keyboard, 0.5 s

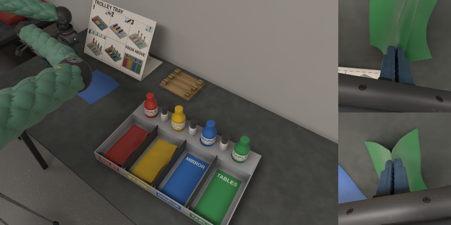R -604 852 1087, 12 98 13, -74 0 67, 2. L -508 854 1190, 0 100 0, -74 0 67, 2. Base. Camera 922, 0 75 67, 100 0 0

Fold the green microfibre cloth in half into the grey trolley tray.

R> d1 r53 s2 z2 L> d1 r53 s2 z2
